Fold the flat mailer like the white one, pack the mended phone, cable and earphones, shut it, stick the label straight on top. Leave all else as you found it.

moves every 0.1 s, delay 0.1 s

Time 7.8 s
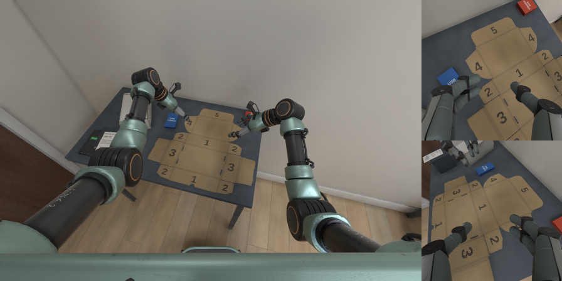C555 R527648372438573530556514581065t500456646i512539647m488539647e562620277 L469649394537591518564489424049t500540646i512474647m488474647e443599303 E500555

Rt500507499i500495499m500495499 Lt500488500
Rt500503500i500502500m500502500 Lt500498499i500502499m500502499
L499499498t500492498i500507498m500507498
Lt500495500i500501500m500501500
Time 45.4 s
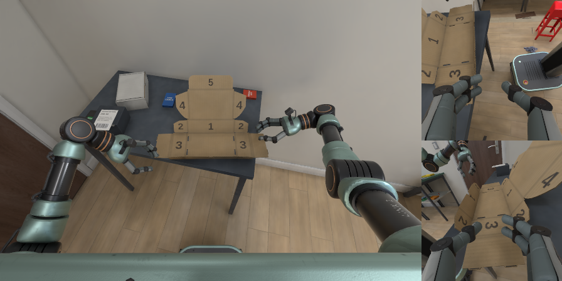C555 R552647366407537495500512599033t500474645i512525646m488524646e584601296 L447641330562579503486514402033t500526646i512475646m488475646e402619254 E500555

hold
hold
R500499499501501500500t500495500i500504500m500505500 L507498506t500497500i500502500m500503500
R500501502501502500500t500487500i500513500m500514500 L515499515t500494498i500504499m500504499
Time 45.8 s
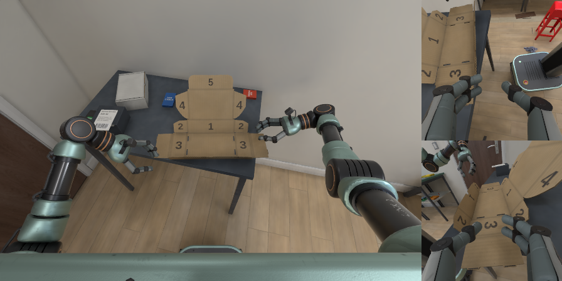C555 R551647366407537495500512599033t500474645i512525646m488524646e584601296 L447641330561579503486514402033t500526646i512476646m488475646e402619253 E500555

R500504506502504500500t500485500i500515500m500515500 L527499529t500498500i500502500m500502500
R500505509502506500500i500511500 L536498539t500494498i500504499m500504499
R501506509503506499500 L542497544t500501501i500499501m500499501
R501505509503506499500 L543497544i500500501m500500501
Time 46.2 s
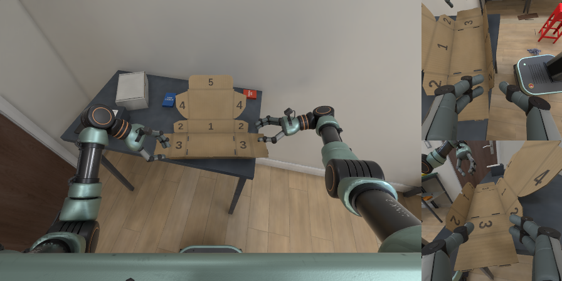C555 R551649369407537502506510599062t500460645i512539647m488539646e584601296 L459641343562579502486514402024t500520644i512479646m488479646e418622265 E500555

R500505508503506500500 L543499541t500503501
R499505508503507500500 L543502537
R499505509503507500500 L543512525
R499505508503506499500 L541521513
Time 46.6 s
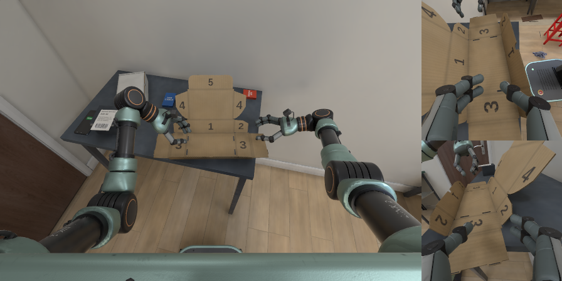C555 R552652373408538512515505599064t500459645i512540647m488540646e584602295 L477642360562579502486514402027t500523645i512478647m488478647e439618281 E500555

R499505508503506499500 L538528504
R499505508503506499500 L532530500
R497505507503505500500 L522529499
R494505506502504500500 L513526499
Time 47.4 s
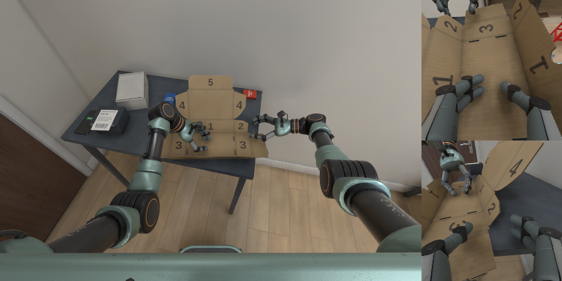C555 R548657380410537523525500597064t500459645i512540647m488540646e581602296 L494660363562578503486515402027t500523645i512478647m488479646e453617282 E500555

L499510499m500499500
hold
Lm500499501
Lt500501501
Lm500498501
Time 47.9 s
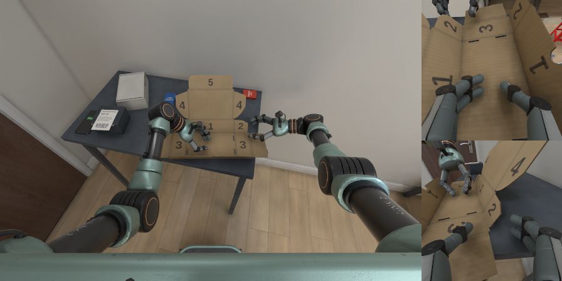C555 R547658381410537524525500597064t500459645i512540647m488540646e580601299 L494660363562578503486514402027t500523645i512478647m488479646e453617283 E500555

Lt500501502
hold
R500500502 Lm500498502
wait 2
R500500500 L499510499m500497501
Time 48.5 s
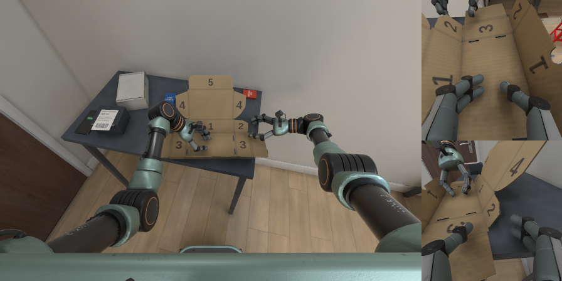C555 R547658381410537524525500597064t500459645i512540647m488540646e580600300 L494660363562578502486514402027t500523646i512478647m488479646e453617283 E500555

hold
R499500500
R496500500
R490500500
R481500500500499500500 Lm500496501
R477500499500497500500
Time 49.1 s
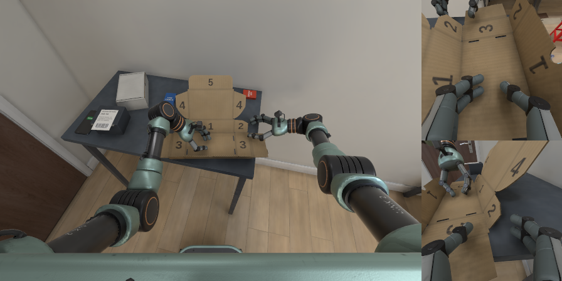C555 R546658381410537524525500597064t500459645i512540647m488540646e579601299 L494660363562578502486514402027t500523646i512478647m488479646e453617283 E500555

R478499497500495500500
R485500488500493500500 Lt500502501
R491500474500490500500
R494501465500489500500 Lm500496502
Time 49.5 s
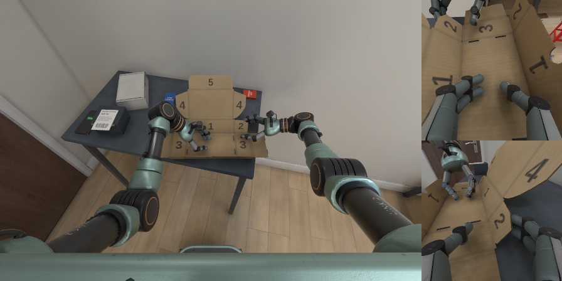C555 R538657379409537518519500598064t500459645i512540647m488540646e576603298 L494660363562578502486514402027t500523646i512478647m488479646e453617283 E500555

R489500468500491500500 Lm500495502
R478500476500492500500i500497500
R467500488500492500500i500496500
R470500496500493500500i500495500
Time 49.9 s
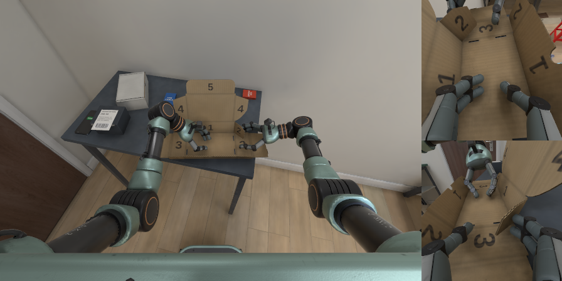C555 R533658367408538506506500600066t500459645i512544646m488540646e575612288 L494660363562579502486514402027t500523645i512478647m488479646e452617283 E500555

R495499500500497500500 Lt500502501
R524500498500501500500i500498500 Lm500494502
R542501495500505500500
R544500490500506501500i500501500
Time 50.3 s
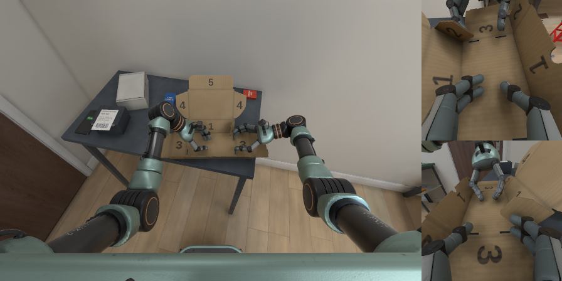C555 R531658365407538502502499600064t500459645i512539646m488540646e574612289 L495660363562578502486514402027t500523645i512478647m488479646e453617283 E500555

R541500483499506501500
R534500474499506500500
R522501465500505500500i500501500 Lm500493502
R509501465500505500500
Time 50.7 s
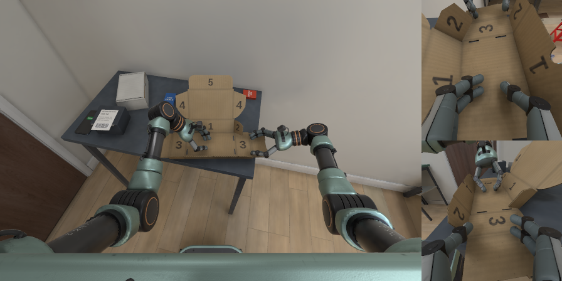C555 R547658358408538509510500599064t500459645i512539646m488540646e584616278 L494660363562578502486514402027t500523645i512478647m488479646e453617283 E500555

R491500479500504501500
R479499494500504501500 Lm500493502
R476500504
R480501512500500500500 Lm500493502
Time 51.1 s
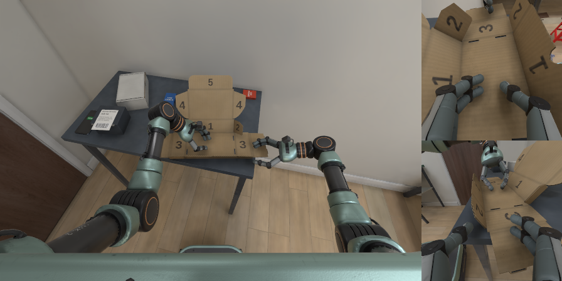C555 R545658349408537515517500599064t500459645i512540646m488540646e587621263 L494660364562578503486514402027t500523645i512478647m488478646e453617283 E500555

R486500524500497500500
R487500531500495500500 Lt500503502
R482500530500494499500
R474500523500494500500
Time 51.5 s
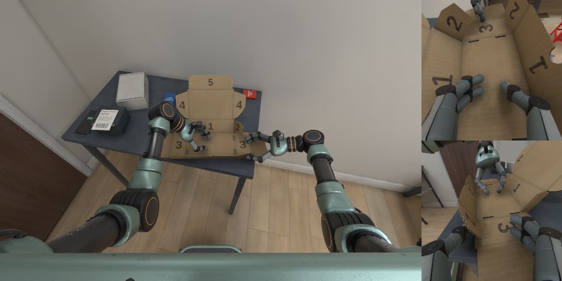C555 R539658357408537513514500599065t500457645i512540646m488540646e581620273 L494660364562578503486514402027t500523645i512478647m488478646e453617283 E500555

R466499513500493501500
R460500504500493502500t500501501i500503501 Lt500504501
R458501500500494503500t500502501
R459501499500496504500
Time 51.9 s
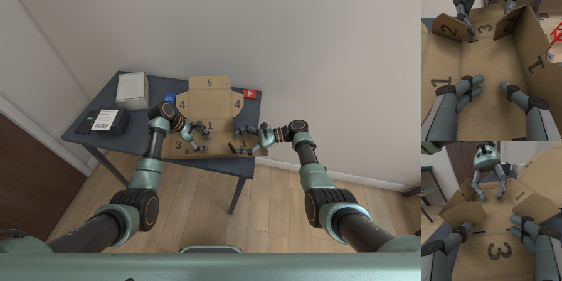C555 R527658362407535503504500600064t500458645i512540646m488540646e572616285 L494660364562579503486514402027t500522646i512478647m488476647e453617283 E500555

R463501500500498503500 Lt500504501m500495501
R470500503t500499500i500501500 Lm500496501
R483499511500500501500 Lt500505502
R494499515t500498500i500500499
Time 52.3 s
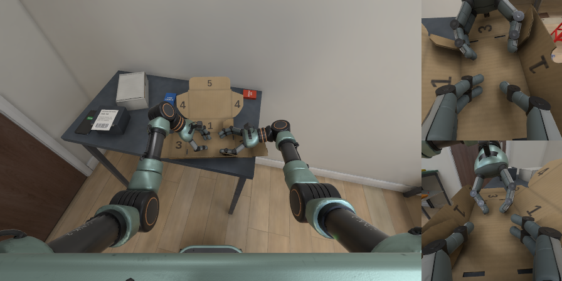C555 R512658362405531500500500600063t500460646i512541647m488539646e564615287 L494660363562578503486515402028t500522645i512478647m488476647e453617283 E500555

R501499511m500503501
R510500505500500499500i500499500 Lm500497502
R525500501500500497500t500499499m500505500
R540500500500501495500m500505500 Lt500506502m500498502
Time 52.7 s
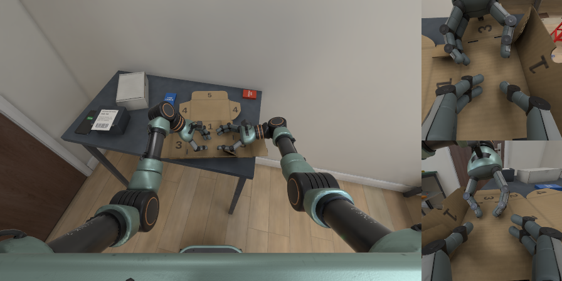C555 R511658366405531500500500600064t500459646i512541646m488538647e564611293 L494660363562578503486514402028t500522645i512478647m488476647e453617283 E500555

R547500498500501495500 Lm500498501
R554503492500501494500t500493500m500506500
R554499490500501495500t500491501m500504500
R542494492500502496500t500498501m500499500 Lm500499500
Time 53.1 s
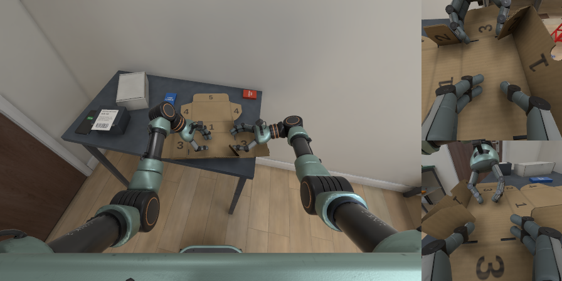C555 R528658365407537502502500600064t500460645i512540647m488542647e573612290 L495660363563578503486515402029t500523646i512478647m488476647e453617283 E500555

R522496496
R506499498500500499500t500502500 Lm500500501
Lm500501500
hold
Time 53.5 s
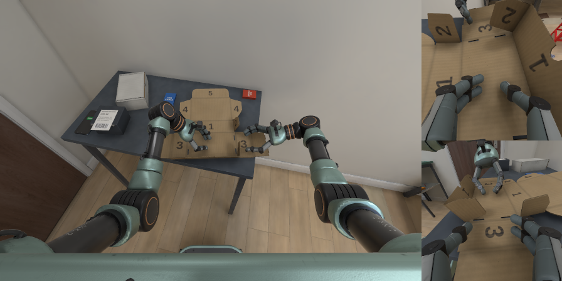C555 R540656363409540503504500600066t500458646i512540647m488541647e579613286 L495660364562578503486515402029t500523645i512478647m488476647e453617283 E500555

Lm500501500
R499499500t500503500i500497500m500497500 Lt500508502i500496500m500498500
R500491500500498496500t500512500i500488500m500488500 L498507497t500518501i500488500m500488500
R500481499500496491500t500512500i500488500 L498503497500499501500t500528500i500482500m500479499
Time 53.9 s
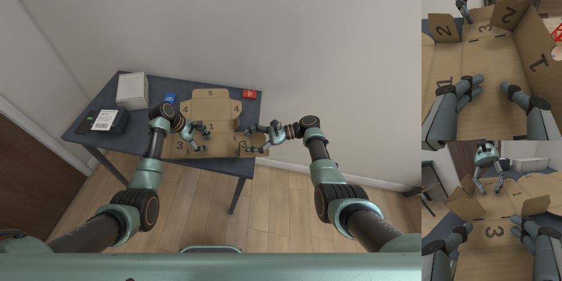C555 R540656363409541503503500600064t500459646i512540647m488540647e579613286 L495660364562578503486515402029t500524645i512478647m488476647e453617283 E500555

R494471499502493484500t500512500i500488500m500488500 L494497496t500531499m500481499
R485467497505491479500t500503499i500498499m500497499 L488490495500499500500t500528498m500492499
R470470500509492476500t500512497i500490498m500490498 L475486495500498498500t500519498m500499500
R459480502512493476500t500505500i500495500m500494500 L461483496499497495500t500498500m500502500
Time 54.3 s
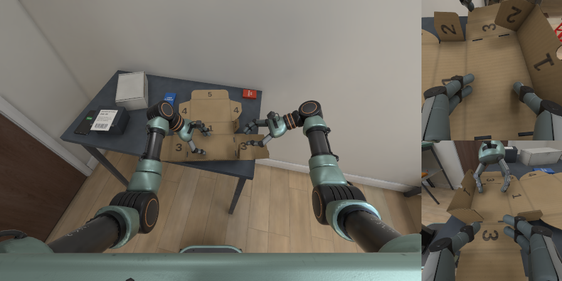C555 R537647362419558497494497600038t500472645i512527647m488528647e576614284 L493658362562579503487514402074t500551645i512461647m488457646e452617281 E500555

R453496503510495482500t500510497i500492498m500492498 L448490496496494488500t500488501
R452510502507497488500t500499502i500500501m500499501 L441495498493492481500t500486501
R457524500503499494500t500505499i500496499m500495499 L440500500492490478500t500491501
R464530499t500496502i500502501m500501501 L444500504493489478500
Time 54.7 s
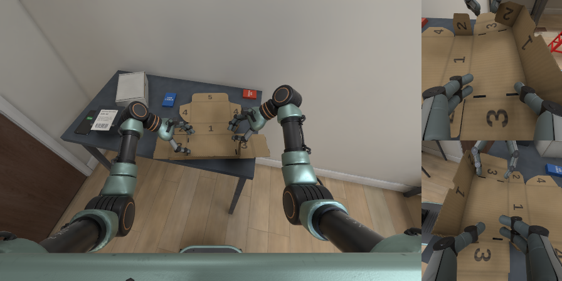C555 R521645363437577501485486598023t500480644i512520645m488521646e558616285 L474654361573568504497510401069t500546645i512460647m488459646e434619279 E500555

R474532498t500497501 L454504513495487480500
R484528498500500500500i500502501 L467507522498485484500
R493521499 L485508528500485490500
R498515500 L499507529501485495500
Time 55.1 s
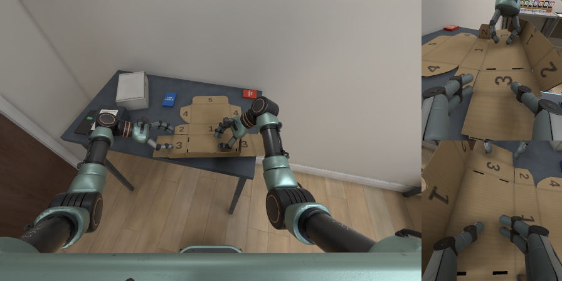C555 R509657363438579501484486598027t500477645i512522646m488521646e550616283 L456655367587547515516501401065t500542646i512460647m488459646e418615281 E500555

R501510499 L506504524501488498500
R502510499 L507503517500491500500
L504502509500495500500
Rm500501501 L502501504500498500500
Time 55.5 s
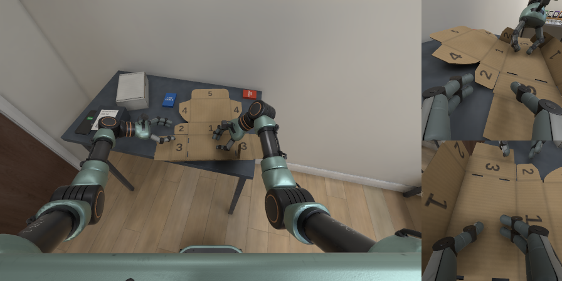C555 R508660364438578502484485598027t500477645i512522647m488521646e549616284 L455657378586542530533500405065t500542646i512460647m488459646e420613285 E500555

R501510499
Rm500502501
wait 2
Rm500503502 L501501501
Rt500500501
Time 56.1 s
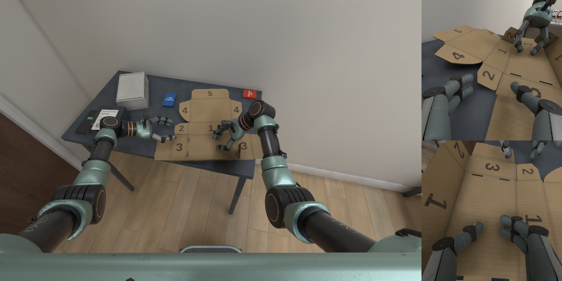C555 R508660365438578501484486598027t500477645i512522647m488521646e549616285 L456657379585542531534500406065t500542646i512460647m488459646e420613285 E500555

hold
L501500501
Rt500500501m500504502
hold
L501499497
Rm500505502 L502499490
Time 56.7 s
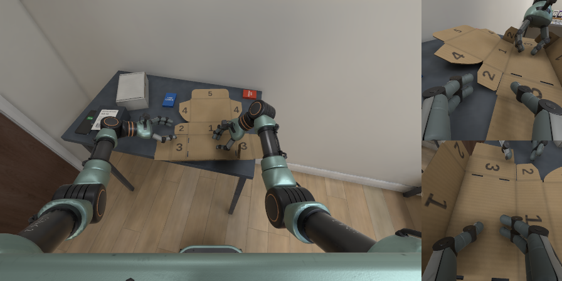C555 R508660365438578501484486598027t500477645i512522647m488521646e549616285 L456658379585542531534500406065t500542646i512460647m488459646e421613286 E500555

Rt500499501 L506501488
L516501493500501500500
L522500498500503500500
Rm500505502 L522500497500505500500
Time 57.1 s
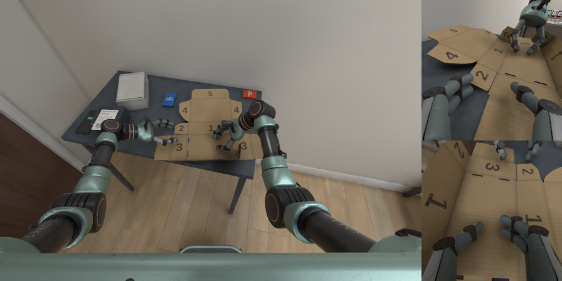C555 R508660365438578501484486598027t500477645i512522647m488521646e549616285 L459658376585542531534500406065t500542646i512460647m488459646e421616281 E500555

Rm500505502 L517500490500509499500
L512501478500515497500m500506501
Rt500498502 L506500472500516497500m500502500
L510500471500515496500
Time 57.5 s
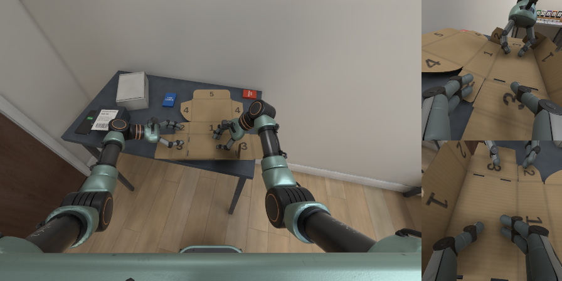C555 R508660365438578502484485598027t500478645i512522647m488523647e549616285 L465658371589541521523500403065t500542646i512460647m488459647e424616282 E500555

L521500477500512497500
L532501487500509499500
Rt500497501m500503501 L526500494500506500500
Rt500496501 L499500497
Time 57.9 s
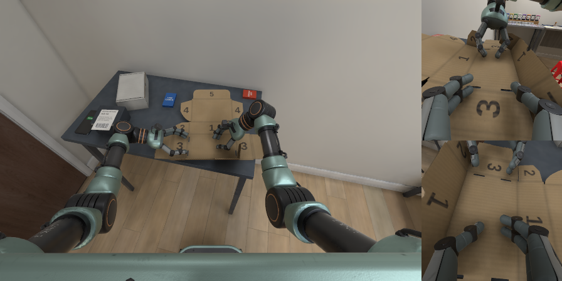C555 R508660365438578501484486598027t500478646i512522647m488523647e549616285 L474658361593538505505500400065t500542646i512460647m488460646e428617282 E500555

L472500498500498500500
Rm500503501 L457500499500495500500
Rm500503502 L456500495500493500500
Rt500496502 L461500485500494500500
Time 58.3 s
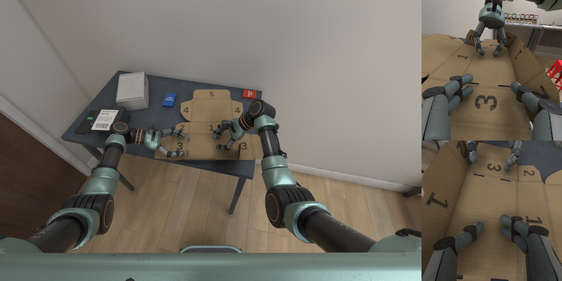C555 R508660365438578501484486598027t500478645i512522647m488523647e549616285 L467658360592538506506500400065t500542646i512460647m488460646e423617280 E500555

L468501473500495500500
L478501463500495499500
Rm500503501 L494500465500495499500
Rt500496501 L512499480500495499500
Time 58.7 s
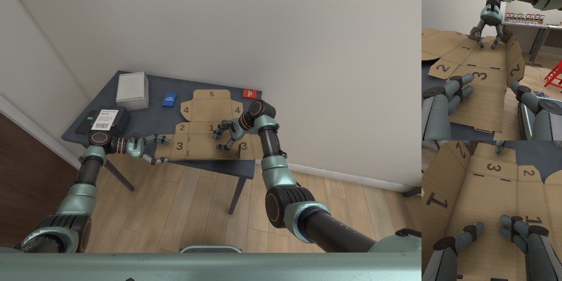C555 R508660365438578502484485598027t500477646i512522647m488522647e549616285 L453658350592538513514501401065t500542646i512460647m488460646e412620266 E500555

L522499496500496500500
Rt500495501m500502501 L523500505
L518501513499501500500
L513501525500503500500
